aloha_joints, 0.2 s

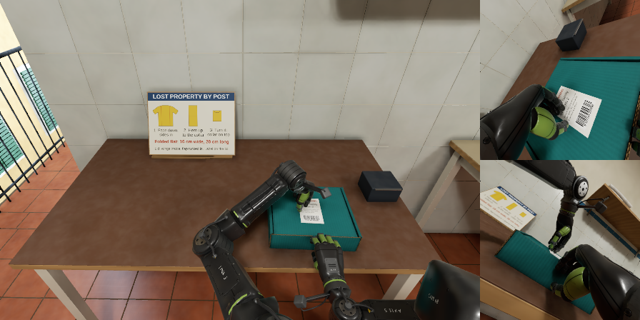R joints 63 -2 -100 107 -25 -88 91, 426 191 848, 70 30 -64, 59 24 77, 25, tips 15 27 124, 21 67 125, 4 66 125, -13 67 121, -28 69 109. L joints 63 48 -43 98 61 -85 20, 550 262 890, -4 2 -100, -96 27 5, 19, tips 15 -31 124, 21 -65 126, 4 -63 125, -13 -64 122, -28 -66 109. Torso joints 292. Base. Camera -127 211 1572, 74 31 -60, 39 -92 -1
[1.097, 0.845, -0.749, 1.712, 1.070, -1.488, 0.346, 0.19, 0.015, -0.031, 0.124, 0.021, -0.065, 0.126, 0.004, -0.063, 0.125, -0.013, -0.064, 0.122, -0.028, -0.066, 0.109, 1.102, -0.038, -1.743, 1.860, -0.442, -1.541, 1.582, 0.26, 0.015, 0.027, 0.124, 0.021, 0.067, 0.125, 0.004, 0.066, 0.125, -0.013, 0.067, 0.121, -0.028, 0.069, 0.109, 0.292, 0.000, 0.000, 0.000]

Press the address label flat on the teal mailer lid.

[1.077, 0.861, -0.749, 1.766, 1.076, -1.504, 0.379, 0.19, 0.014, -0.030, 0.124, 0.022, -0.064, 0.126, 0.004, -0.063, 0.125, -0.013, -0.064, 0.122, -0.027, -0.065, 0.109, 1.102, -0.038, -1.743, 1.859, -0.441, -1.541, 1.582, 0.26, 0.015, 0.027, 0.124, 0.021, 0.066, 0.125, 0.004, 0.067, 0.125, -0.013, 0.068, 0.121, -0.028, 0.069, 0.109, 0.291, 0.000, 0.000, 0.000]
